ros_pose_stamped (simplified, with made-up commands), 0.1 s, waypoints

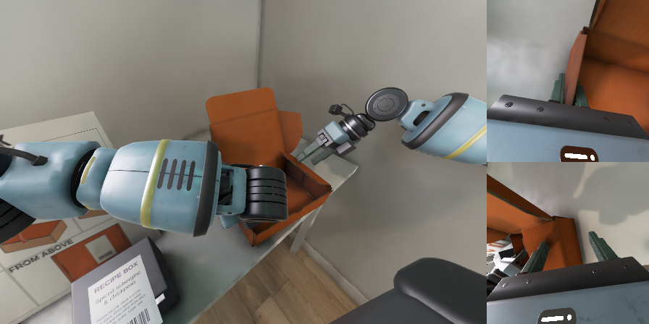R 526 -335 84, 27 52 -81, 16 -86 -49, 77. L 471 -85 19, 50 9 -86, 19 -98 1, 13. Base. Head -19 40. Camera 235 -27 391, 72 -25 -65, -33 -94 0
right_pose: {position: {x: 0.5263, y: -0.3350, z: 0.0835}, orientation: {x: -0.951, y: -0.040, z: -0.152, w: 0.265}}
right_gripper: {position: 0.0772}
left_pose: {position: {x: 0.4710, y: -0.0854, z: 0.0189}, orientation: {x: -0.961, y: -0.096, z: -0.260, w: 0.020}}
left_gripper: {position: 0.0134}
base: {forward: 0.0000, left: 0.0000, turn_left: 0.000}
head: {pan: -0.334, tilt: 0.706}

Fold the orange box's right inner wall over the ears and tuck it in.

right_pose: {position: {x: 0.5250, y: -0.3172, z: 0.0812}, orientation: {x: -0.955, y: -0.044, z: -0.152, w: 0.250}}
right_gripper: {position: 0.0677}
left_pose: {position: {x: 0.4758, y: -0.0842, z: 0.0040}, orientation: {x: -0.955, y: -0.097, z: -0.278, w: 0.027}}
base: {forward: -0.0003, left: -0.0002, turn_left: -0.001}
head: {pan: -0.343, tilt: 0.701}
